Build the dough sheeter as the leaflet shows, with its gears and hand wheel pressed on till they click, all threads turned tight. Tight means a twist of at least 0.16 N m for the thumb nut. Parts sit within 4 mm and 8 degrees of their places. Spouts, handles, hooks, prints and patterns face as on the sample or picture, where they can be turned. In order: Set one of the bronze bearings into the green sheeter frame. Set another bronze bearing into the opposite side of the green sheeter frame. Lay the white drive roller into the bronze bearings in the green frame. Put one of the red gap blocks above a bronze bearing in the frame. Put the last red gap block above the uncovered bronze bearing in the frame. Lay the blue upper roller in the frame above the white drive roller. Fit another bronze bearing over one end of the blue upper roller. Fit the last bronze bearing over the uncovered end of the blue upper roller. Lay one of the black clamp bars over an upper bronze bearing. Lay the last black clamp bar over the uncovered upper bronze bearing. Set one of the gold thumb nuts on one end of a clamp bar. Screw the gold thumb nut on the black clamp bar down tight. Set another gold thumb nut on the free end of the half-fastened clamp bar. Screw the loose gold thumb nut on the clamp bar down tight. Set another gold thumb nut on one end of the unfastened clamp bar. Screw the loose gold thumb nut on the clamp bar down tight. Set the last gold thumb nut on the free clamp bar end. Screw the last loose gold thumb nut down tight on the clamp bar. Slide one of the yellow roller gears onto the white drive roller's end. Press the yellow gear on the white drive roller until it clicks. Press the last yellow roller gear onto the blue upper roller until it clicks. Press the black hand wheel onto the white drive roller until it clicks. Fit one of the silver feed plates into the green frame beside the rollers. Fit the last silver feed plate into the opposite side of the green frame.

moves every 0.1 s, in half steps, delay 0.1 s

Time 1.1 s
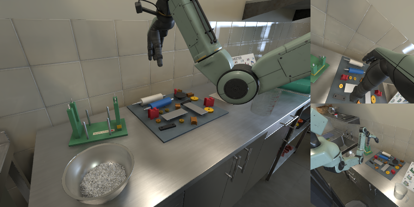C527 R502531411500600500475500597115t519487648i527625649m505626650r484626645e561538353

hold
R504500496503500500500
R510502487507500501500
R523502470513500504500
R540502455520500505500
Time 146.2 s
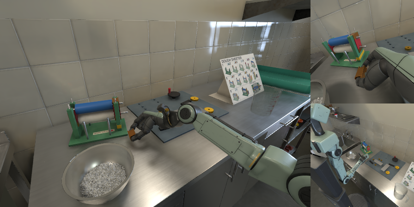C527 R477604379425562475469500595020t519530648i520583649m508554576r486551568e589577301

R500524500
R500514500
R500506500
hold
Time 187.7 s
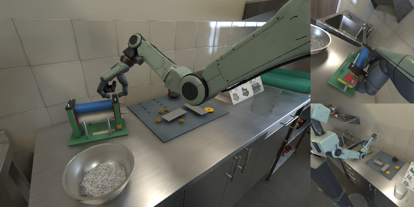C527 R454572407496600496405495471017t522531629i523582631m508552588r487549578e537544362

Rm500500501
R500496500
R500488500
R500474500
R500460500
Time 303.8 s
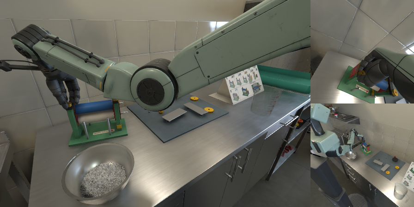C527 R412566383500600500484500599014t517540648i528571649m505576650r484570646e502528330

R504498505501542498500
R507498505500524500500t512529489i498488495
R508498503500510500500
Rt514530489
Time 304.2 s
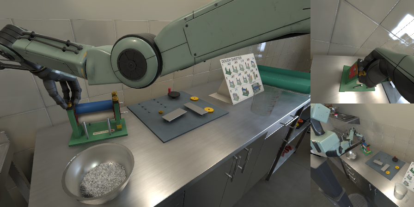C527 R412566384500600500513500599015t512540648i527570649m505577650r484570646e495516330

Rt514530489
Rt511524492i499490496m500490496
Rt500507498i500497499m500496499
Rt492498500i500501500m501500500
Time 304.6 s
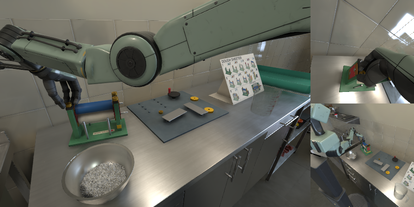C527 R412566384500600500514500599013t520541648i527570649m505577650r484570646e495515330

Rt493498500i500502500m500501500r500501500
Rt495499499m500501500r500502500
Rt496500499i500501500m500501500
Rt497498499i500503500m500503500r500504500
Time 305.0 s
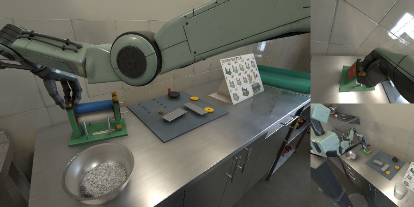C527 R412566384500600500515500599019t516537649i528572649m505578650r484570646e495515330

Rt499493500i500508501m500506500r500508500
R503500502t503491500i499512501m500507500r500511500
Rt505493501m500504500r500510500
Rt505498500i500504500
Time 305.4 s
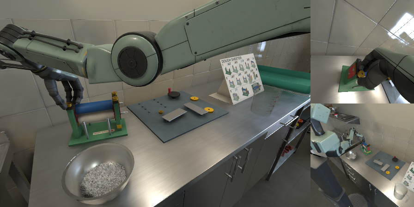C527 R413566384500600500515500599032t514531648i528580650m505584650r484578646e495515330

Rm500498499r500502500
Ri500499500
Ri500499500
hold
hold
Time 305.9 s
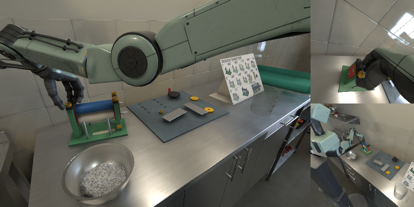C527 R413566384500600500515500599036t519529648i527584650m505583649r484584646e495515330

R500490500
R500478500
R500460500
R503452507t500499500i500501500m500501500r500501500
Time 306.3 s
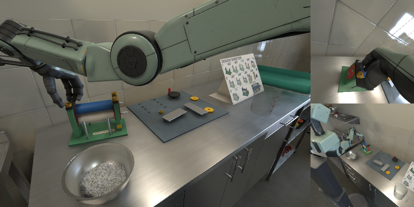C527 R413563384500600500515500599036t519529648i527583650m505583649r484584646e495515330

R509464536500502503500
R518490569501504506500
R527516594503504507500
R536532606504504508500
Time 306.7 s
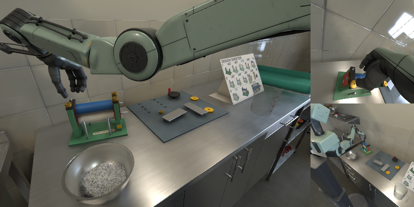C527 R415557394497600501517499599037t519528648i527584650m505584649r484585646e496514334

R542538608503506510500
R545538603503506510500
R553540598504506508500
R562544593505508506500
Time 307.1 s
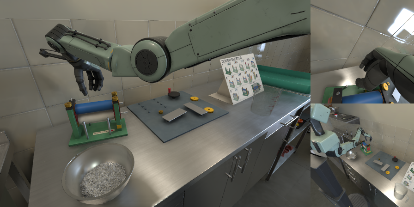C527 R424565418491600503521499598037t519528648i527584650m505584649r484585646e503519345

R571544584504508505500
R579544575502506504500
R588548562502506501500
R595548550501506498500
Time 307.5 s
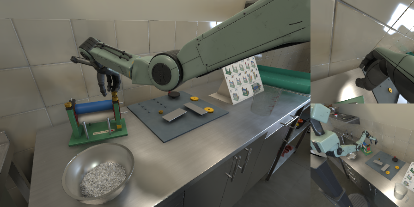C527 R441575436488599506526498597037t519528648i527584650m505584649r484585646e513528353

R601548537501506496500
R605546525499506494500
R607544512497506493500
R611540502497506493500
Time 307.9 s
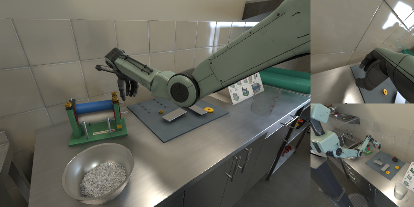C527 R463586443491599506530497595037t519528648i527584650m505584649r484585646e526541354

R612538493496506492500
R611536488496506492500
R606532484495504494500
R600528480495504494500
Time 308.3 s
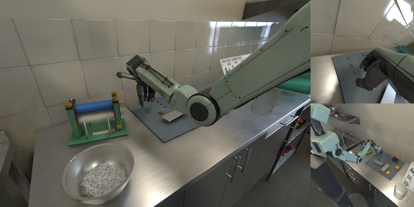C527 R488594441496600503534498594037t519528648i527584650m505584649r484585646e541555350

R584520478496504495500
R565516480496504495500
R544510487
R526506491
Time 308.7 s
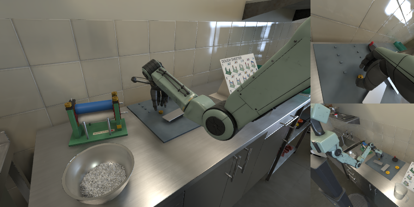C527 R505598437499600500536500593037t519528648i527584650m505584649r484585646e552563344

R510502497
hold
R500500500
hold
